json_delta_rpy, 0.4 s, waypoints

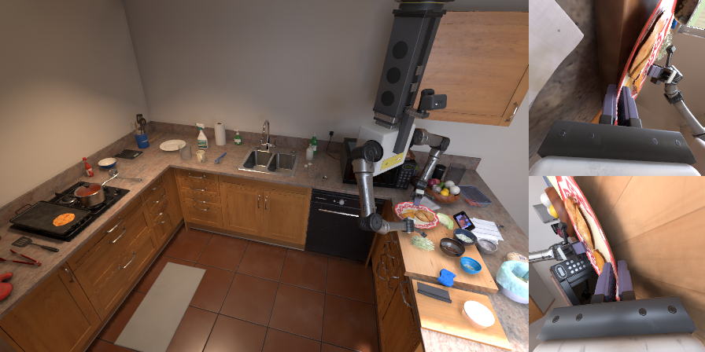R 274 111 63, -23 82 -52, 13 -51 -85, 8. L 175 342 63, 44 -74 -52, 27 -44 86, 7. Base. Camera 847 -1425 1280, -71 46 -54, 54 84 1

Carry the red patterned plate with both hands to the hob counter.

{"right": {"position": {"x": 2.5, "y": -5.7, "z": 51.1}, "rotation": {"roll": -0.5, "pitch": -0.8, "yaw": -1.0}, "grip": 0.00}, "left": {"position": {"x": 9.2, "y": -7.2, "z": 50.6}, "rotation": {"roll": 0.7, "pitch": 0.2, "yaw": -1.5}, "grip": 0.00}}
